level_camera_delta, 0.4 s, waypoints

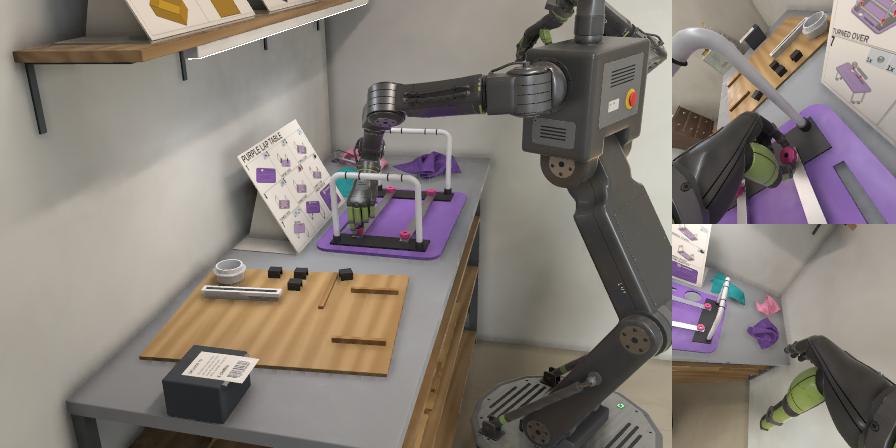R 582 332 2112, 1 100 -1, -70 1 72, 96, tips 15 -12 123, 21 106 124, 4 106 125, -13 107 122, -28 104 102. L 25 700 1752, 0 100 0, 32 0 95, 13, tips 12 -27 124, 18 -65 125, 7 -45 69, -10 -42 62, -21 -40 56. Base. Camera 742, -2 36 93, 100 5 0

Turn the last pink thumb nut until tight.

R500500500t500500500i500500500r500500500 L500500500500500500487t495481498i506517496m500500499r500500499l500500499 B500500500
